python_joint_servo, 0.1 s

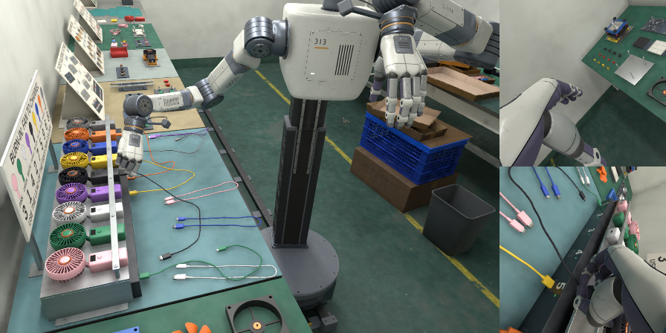R joints -33 27 57 103 62 -65 -68, 261 -639 96, 7 -40 -91, 95 31 -7, 0, tips 18 40 106, 20 52 108, 7 45 62, -10 43 56, -22 42 51. L joints 104 12 -74 81 66 -97 64, 606 -13 498, 0 0 -100, -100 0 0, 96, tips 15 12 123, 21 -106 124, 4 -106 125, -13 -107 122, -28 -104 102. Torso joints 793. Base. Camera 1285 -321 791, -84 6 -54, 4 100 5
right.servo_j([-0.584, 0.480, 0.990, 1.794, 1.076, -1.140, -1.192])
right.gripper.move(0.000)
right.move_thumb(0.018, 0.040, 0.106)
right.move_index(0.020, 0.052, 0.108)
right.move_middle(0.007, 0.045, 0.062)
right.move_ring(-0.010, 0.043, 0.056)
right.move_little(-0.022, 0.042, 0.051)
left.servo_j([1.808, 0.215, -1.289, 1.418, 1.146, -1.684, 1.122])
left.gripper.move(0.096)
left.move_thumb(0.015, 0.012, 0.123)
left.move_index(0.021, -0.106, 0.124)
left.move_middle(0.004, -0.106, 0.125)
left.move_ring(-0.013, -0.107, 0.122)
left.move_little(-0.028, -0.104, 0.102)
torso.move(0.793)
base.move(0.000, 0.000, 0.000)

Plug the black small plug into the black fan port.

right.servo_j([-0.583, 0.516, 0.965, 1.790, 1.023, -1.161, -1.152])
right.move_thumb(0.019, 0.050, 0.100)
right.move_index(0.021, 0.042, 0.102)
right.move_middle(0.007, 0.045, 0.063)
right.move_little(-0.021, 0.041, 0.051)
left.servo_j([1.808, 0.208, -1.291, 1.411, 1.145, -1.684, 1.121])
